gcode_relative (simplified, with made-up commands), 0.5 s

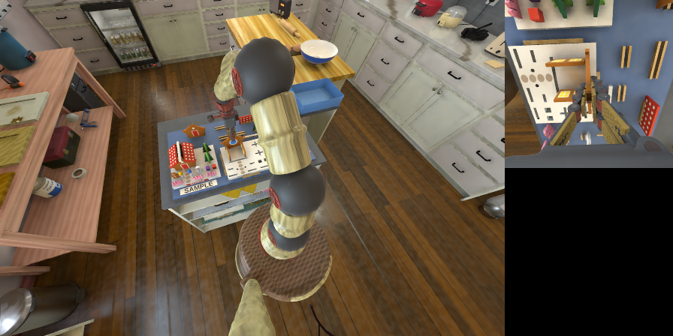R 568 -138 124, -1 -4 -100, 94 -34 0, 6. Base. Camera 30 149 836, 39 -31 -87, -62 -79 0

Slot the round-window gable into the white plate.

G91 G1 X0.4 Y1.7 Z-7.2 A0.4 B-0.2 C0.0 S0.0
